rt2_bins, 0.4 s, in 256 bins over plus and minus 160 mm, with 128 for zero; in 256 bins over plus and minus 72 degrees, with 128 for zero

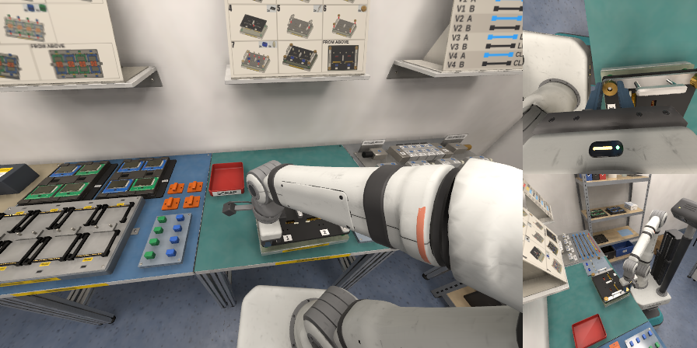R 245 155 81, 0 0 -100, 98 22 0, 26. Base. Camera 6 155 549, 73 4 -68, 6 -100 0

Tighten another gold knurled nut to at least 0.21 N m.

0 128 128 128 128 128 48 255 128 128 128
